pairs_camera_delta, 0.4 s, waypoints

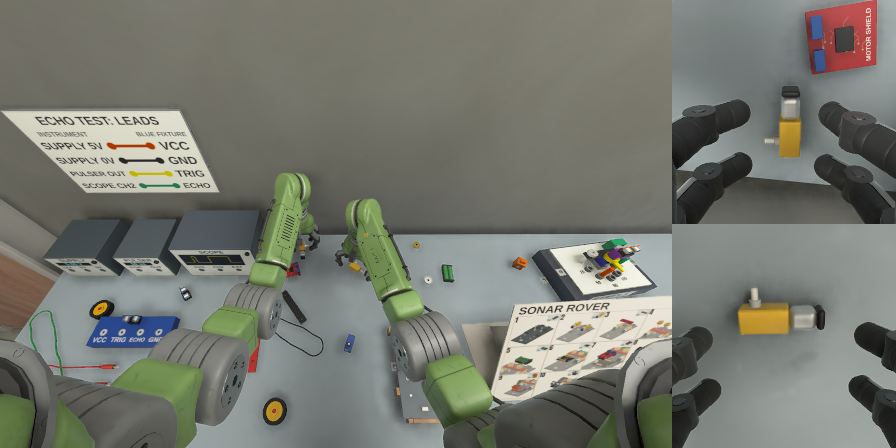R 68 135 840, 0 62 79, 85 42 -33, 83, tips 18 -49 147, 18 50 147, -18 50 147, -18 -50 147. L -112 65 871, 0 62 79, -99 8 -6, 40, tips 18 28 147, 18 -28 146, -18 -28 146, -18 28 146. Base. Head 0 52. Camera 1603, 0 -62 -79

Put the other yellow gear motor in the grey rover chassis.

R: position x=-1 y=+23 z=+30 rotation rx=+0.2 ry=-0.1 rz=+0.0 grip=+1 thumb thumb_x=+0 thumb_y=+0 thumb_z=+0 index index_x=+0 index_y=+0 index_z=+0 middle middle_x=+0 middle_y=+0 middle_z=+0 ring ring_x=+0 ring_y=+0 ring_z=+0 | L: position x=+0 y=+0 z=+0 grip=+1 thumb thumb_x=+0 thumb_y=+0 thumb_z=+0 index index_x=+0 index_y=+0 index_z=+0 middle middle_x=+0 middle_y=+0 middle_z=+0 ring ring_x=+0 ring_y=+0 ring_z=+0 | base forward=+0 left=+0 turn_left=+0.0
